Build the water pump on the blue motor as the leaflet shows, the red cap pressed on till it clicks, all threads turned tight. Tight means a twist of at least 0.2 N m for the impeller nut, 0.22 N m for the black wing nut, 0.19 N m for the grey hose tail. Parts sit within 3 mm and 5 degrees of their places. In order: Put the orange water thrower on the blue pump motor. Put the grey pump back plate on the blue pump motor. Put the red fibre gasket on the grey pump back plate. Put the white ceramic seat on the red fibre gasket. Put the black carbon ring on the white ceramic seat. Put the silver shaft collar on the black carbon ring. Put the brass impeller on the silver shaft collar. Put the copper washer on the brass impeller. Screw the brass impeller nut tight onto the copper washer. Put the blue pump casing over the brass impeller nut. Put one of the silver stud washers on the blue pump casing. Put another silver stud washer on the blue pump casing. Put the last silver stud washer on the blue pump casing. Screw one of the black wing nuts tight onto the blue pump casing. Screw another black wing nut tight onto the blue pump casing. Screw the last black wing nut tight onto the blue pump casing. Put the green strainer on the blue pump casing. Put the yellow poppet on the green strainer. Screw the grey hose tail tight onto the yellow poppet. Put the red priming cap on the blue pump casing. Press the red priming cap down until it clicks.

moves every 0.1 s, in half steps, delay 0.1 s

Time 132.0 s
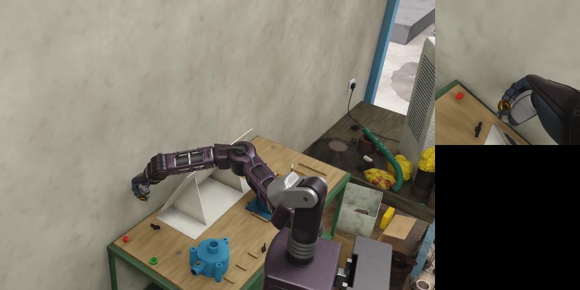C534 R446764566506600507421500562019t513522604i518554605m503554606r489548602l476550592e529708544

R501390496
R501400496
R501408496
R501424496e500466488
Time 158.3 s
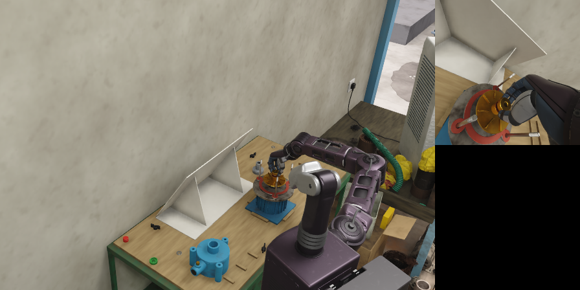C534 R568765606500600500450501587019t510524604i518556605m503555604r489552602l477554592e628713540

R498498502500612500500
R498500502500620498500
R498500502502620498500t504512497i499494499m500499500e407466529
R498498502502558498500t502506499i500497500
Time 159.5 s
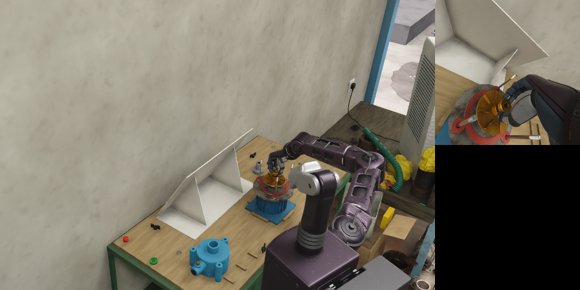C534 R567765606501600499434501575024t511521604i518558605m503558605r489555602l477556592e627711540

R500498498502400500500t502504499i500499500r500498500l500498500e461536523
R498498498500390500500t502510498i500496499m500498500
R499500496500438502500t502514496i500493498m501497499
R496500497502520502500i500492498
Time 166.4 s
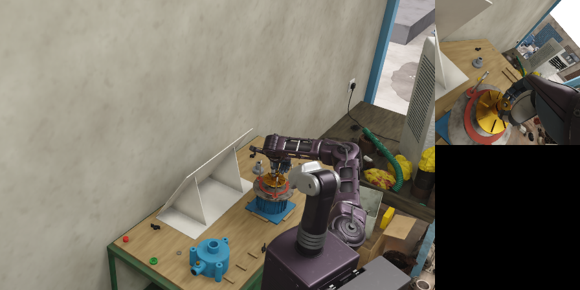C534 R567765606500600500551500586019t511524604i518556605m503555605r489552602l476554592e609707546

R500500500498388500500t500498500i500503500m500503500r500503500l500503500
R500500498500380500500t499498500e579518472
R501500496500386500500i500501500r500503500l500503500
R501498496500396500500
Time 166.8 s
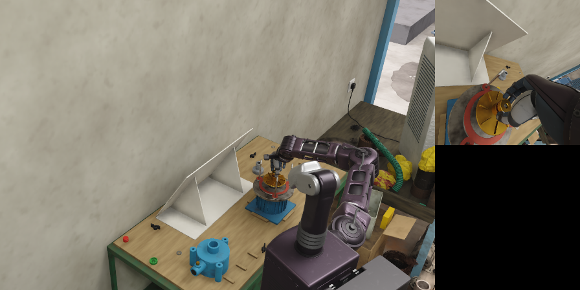C534 R567765607501600500481500598026t512520605i518559605m503558605r489555602l476556592e622709542

R499498496500402502500r500504500l500504500
R498498498500406502500t501500500m500501500r500504500l500505500
R500498498500408500500t501499500
R500498498500402500500t501503500i500499500r500495500l501495500e464536520
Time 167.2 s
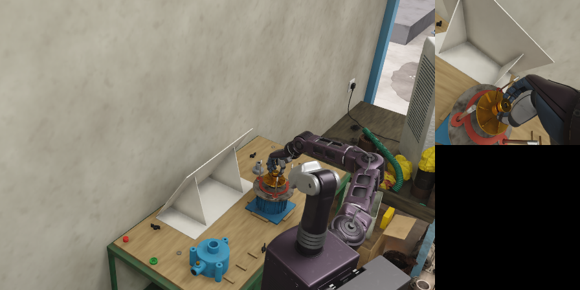C534 R567765606501600499424501565026t512520604i518559605m503558605r489559602l476561592e627712540

R498498498500390500500t501508499i500496499m501498500r500496500l501495500
R497500495500430502500t502513497i500494498m501497499
R496500497502512500500t500501500i500498500m500501500r500498500l500498500
R498498498502580498500t500507498i500498500m500501500
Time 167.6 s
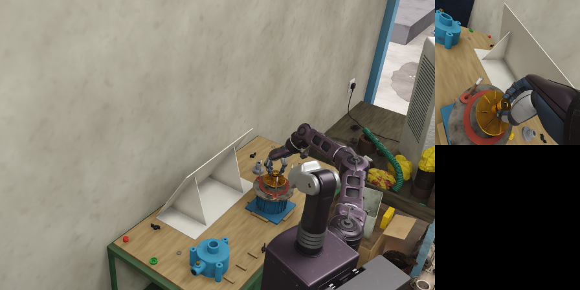C534 R568765606500600499401501517021t513523604i518556605m504557604r489555602l477556592e617718545

R499498496502600500500t500513497i499495499m500499500
R497498495502598502500t502514496i499493498
R496498497502598502500i500492498m500497499r500499500l500499500
R496498501502600500500
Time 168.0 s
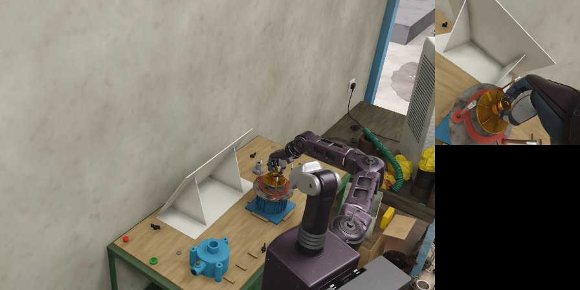C534 R568765606501600500432501574019t511525604i517557605m504557604r489553602l477555592e627715541

R496498501502606500500t504512497m500498500
R496498501500614500500i499492498
R498498502500620500500t505513496e432478528
R498498502500622498500e409462530
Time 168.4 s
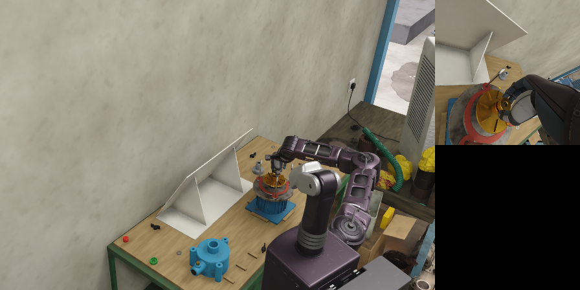C534 R568765606499600499500501600019t511524604i518556605m504556605r489552602l477554592e624713542

R498496502502572498500t502507499i500496500e436458516
R498496502502484498500t499500500i501500500m500501500
R500498500500412500500t501498500i500503500m500502500r500502500l500502500
R502498498498384500500m500502500r500503500l500503500
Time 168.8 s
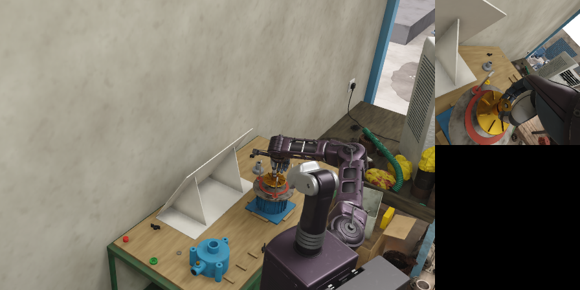C534 R567765607500600500524500597022t510522604i519556605m503557605r489552602l477554592e614707545

R503498496500386498500i500501500e559516477
R499498496500396500500
R499500496500402500500
R500500498500406500500m500499500
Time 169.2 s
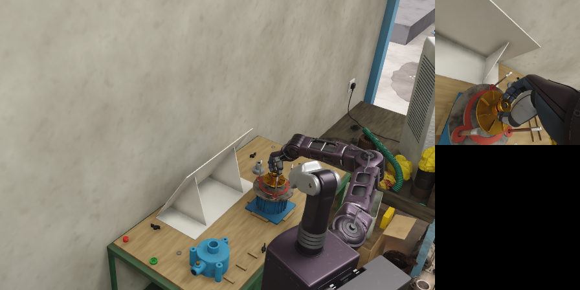C534 R567765606501600499451501587024t511521604i518558605m503558605r489555602l477557592e626710541

R500498500500406500500
R500496500500402500500t502501500i499500500m500501500r500498500l500498500e468538516
R498498498500392500500t502506499i499497499m500499500
R497502495500416502500t502512498i499494499
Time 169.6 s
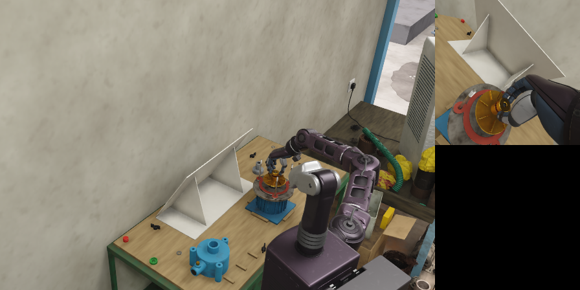C534 R568765607501600500408501539024t512521604i518558605m503558605r489554602l477556592e624715542

R497500495502494502500t501514496i500492498m500497499
R499498496502570498500
R499498496502602498500t501515496r500499500l500499500
R496498497502600500500t503512497m500498500
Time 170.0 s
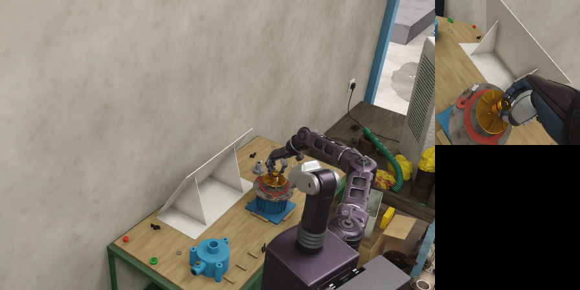C534 R568765606502600500410502544019t511525604i518557605m503556604r489553602l477555592e622717543

R494498499502598502500i499492498
R496498499502598502500t504512497
R496498499502604500500
R496500501500612500500e458480519
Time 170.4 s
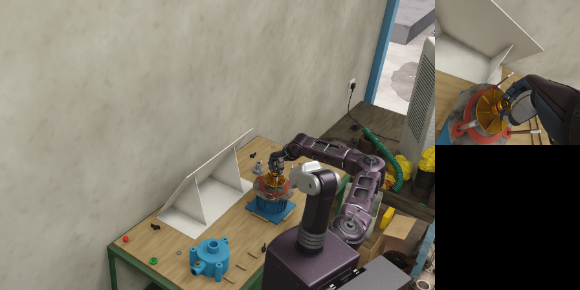C534 R568765606500600500458500591019t511525604i518557605m503556605r489553602l477554592e628715540

R498498502500618500500
R498500502500620498500e415468529
R498498502502588498500t503508498i499496499m500499499e425458520
R500498502502504498500t501501500i500499500m500499500
